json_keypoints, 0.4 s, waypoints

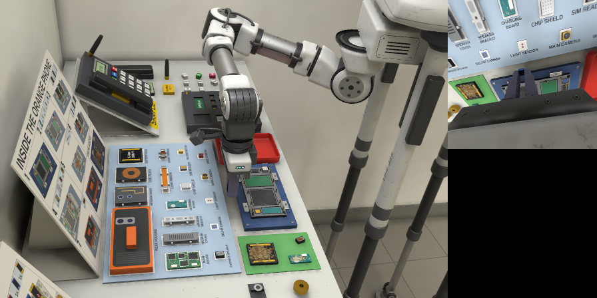R 526 309 48, 0 -1 -100, 22 -98 1, 11. Base. Camera 538 1168 777, 1 -81 -58, -100 -7 7
{"arm": {"points": [526.9, 309.5, 168.1, 522.9, 323.9, 48.0, 529.8, 293.7, 48.2]}, "base": [0.0, 0.0, 0.000]}

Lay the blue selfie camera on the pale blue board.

{"arm": {"points": [550.0, 383.2, 152.1, 546.8, 397.0, 32.1, 553.0, 369.4, 32.1]}, "base": [-0.1, -0.1, 0.000]}
